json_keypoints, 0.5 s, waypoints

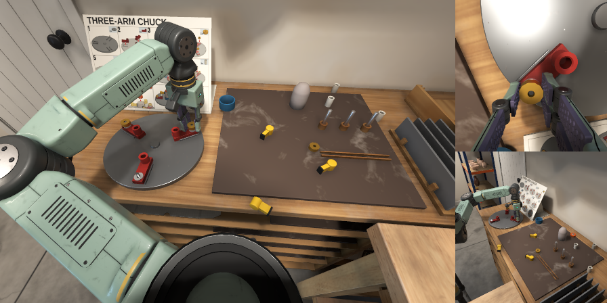R 696 82 909, 0 0 -100, 38 92 0, 28. Camera 232 -4 1337, 63 -4 -78, -6 -100 0
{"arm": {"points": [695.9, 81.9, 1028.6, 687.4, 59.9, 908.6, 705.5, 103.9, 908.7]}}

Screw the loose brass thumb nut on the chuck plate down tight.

{"arm": {"points": [696.0, 82.0, 1028.7, 684.3, 53.1, 908.7, 708.9, 110.8, 908.8]}}
